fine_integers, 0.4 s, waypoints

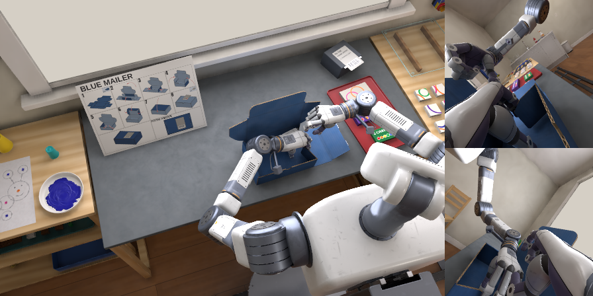R 484 -82 153, -6 72 -70, -6 69 72, 29, tips 16 17 107, 16 78 107, 6 44 74, -10 40 66, -21 39 60. L 473 -87 45, 4 -51 -86, -8 85 -51, 51, tips 16 12 123, 21 -54 126, 4 -54 125, -12 -55 122, -28 -49 110. Base. Camera -97 369 1349, 44 -11 -89, -24 -97 0
48373,-8248,15287,1202,-28590,-12096,2912,1599,1653,10669,1618,7756,10731,607,4375,7380,-955,4001,6643,-2136,3905,6003,47274,-8710,4541,-1400,30051,-8316,5089,1558,1153,12325,2093,-5449,12579,397,-5422,12535,-1242,-5473,12164,-2778,-4889,11036,0,0,0

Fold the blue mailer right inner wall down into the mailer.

49209,-16245,16020,1175,-28558,-12139,2923,1594,1650,10657,1594,7711,10693,606,4373,7414,-956,4001,6648,-2120,3906,6013,47185,-8882,3661,-1352,29967,-8703,4831,1429,965,12388,2090,-5424,12573,355,-5490,12489,-1238,-5509,12176,-2834,-4932,11054,2,17,6
